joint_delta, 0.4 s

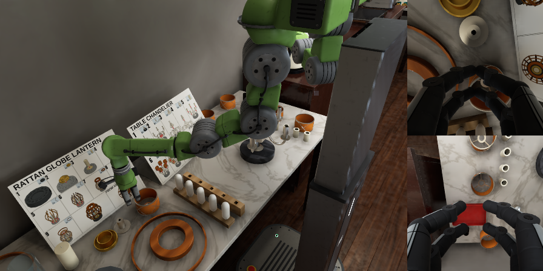R joints 45 -9 90 33 118 150 -17, 394 -508 329, 0 0 -100, 0 100 0, 22, tips 18 -19 147, 18 19 147, -18 19 147, -18 -19 147. L joints 35 4 46 40 145 110 -88, 469 468 115, 0 0 -100, 95 -30 0, 0, tips 18 7 147, 18 -6 147, -18 -6 147, -18 6 147. Torso joints 822. Base. Camera -269 807 923, 56 -58 -58, -75 -65 -8

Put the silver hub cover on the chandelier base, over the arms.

R499500500500499500501499t500500500i500500500m500500500r500500500 L518573430462522454559511t500509499i500491499m500491499r500509499 B500500500
